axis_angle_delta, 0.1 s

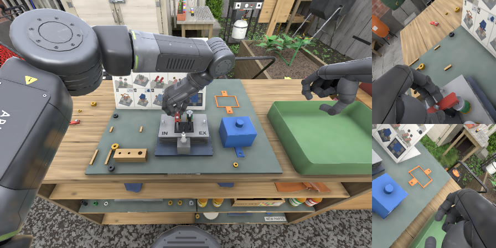R 369 -328 245, 0 -1 -100, 97 26 0, 16, tips 18 25 106, 17 68 108, 6 43 74, -10 40 66, -22 39 59. L 462 29 137, 1 2 -100, 2 -100 -2, 11, tips 15 -34 124, 24 -60 125, 7 -59 125, -10 -42 56, -22 -41 51. Base. Head 0 45. Camera 71 -4 496, 68 0 -73, 0 -100 0

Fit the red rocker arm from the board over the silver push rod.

right position: 0.0 0.0 0.0; thumb: 0.0 0.0 0.0; index: 0.0 0.0 0.0; middle: 0.0 0.0 0.0; ring: 0.0 0.0 0.0; little: 0.0 0.0 -0.1
left position: -0.1 0.0 -0.2; gripper: 0.0; thumb: 0.2 -1.7 -0.6; index: -0.2 0.8 -0.3; middle: -0.1 0.9 -0.4; ring: 0.0 0.0 0.1; little: 0.1 0.1 0.1
base: 0.0 0.0 0.0
